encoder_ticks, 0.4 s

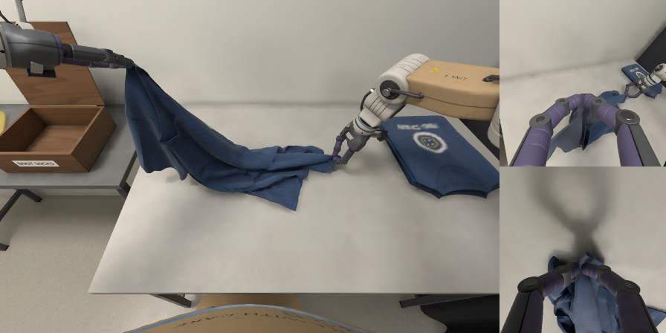R joints 92 22 -116 53 -58 17 -49, 544 -280 53, 14 13 -98, -99 9 -13, 0, tips 0 -10 144, 0 5 143. L joints 133 69 -116 118 -32 6 -140, 495 243 380, 66 -60 -46, -49 -80 34, 0, tips 0 8 148, 0 -7 148. Torso joints 505. Base. Head 0 51. Camera 97 1 568, 62 0 -78, 0 -100 0
3097,2304,730,2653,1389,2245,1493,0,0,-10,144,0,5,143,3559,2832,727,3388,1681,2121,457,0,0,8,148,0,-7,148,505,0,0,2048,2048,2633

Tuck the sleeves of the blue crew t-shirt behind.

3133,2337,730,2675,1364,2260,1476,40,0,-31,146,0,30,146,3559,2833,727,3388,1681,2121,457,0,0,-27,125,0,39,111,505,0,0,2048,2048,2633
